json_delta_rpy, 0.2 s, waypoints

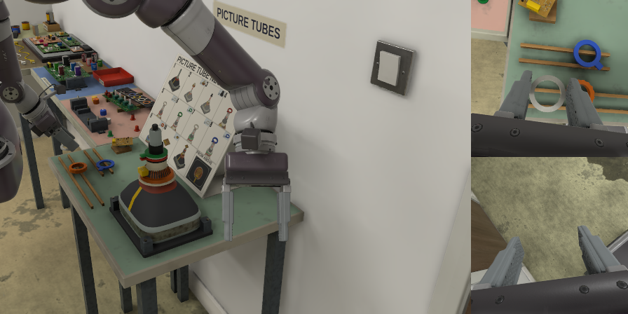R 404 -426 248, -31 -51 -80, -86 51 1, 74. L 353 397 70, 57 -6 -82, -10 -100 0, 47. Base. Camera 33 -895 690, 51 73 -46, 83 -56 3

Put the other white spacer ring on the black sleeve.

{"right": {"position": {"x": 0.2, "y": -0.9, "z": -0.5}, "rotation": {"roll": 0.1, "pitch": 0.0, "yaw": 0.0}}, "left": {"position": {"x": 10.8, "y": -46.9, "z": 29.1}, "rotation": {"roll": -0.4, "pitch": -0.3, "yaw": -4.5}, "grip": 0.39}, "base": {"forward": 0.0, "left": 0.1, "turn_left": 0.0}}
